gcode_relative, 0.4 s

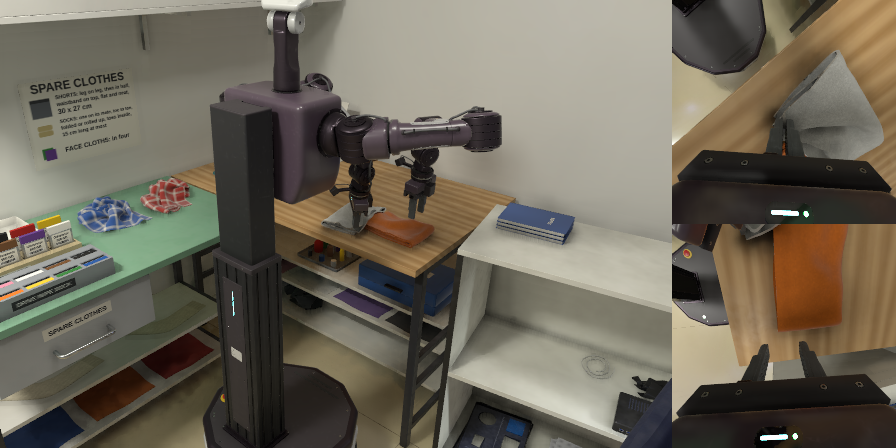R 415 -210 933, 9 11 -99, 100 1 9, 42. L 365 -8 844, 14 19 -97, 65 73 24, 4. Base. Camera -988 -1050 1661, 69 58 -43, 65 -76 2

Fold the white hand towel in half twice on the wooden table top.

T2 G91 G1 X0.0 Y0.0 Z0.0 A0.0 B0.0 C0.0 S17.6
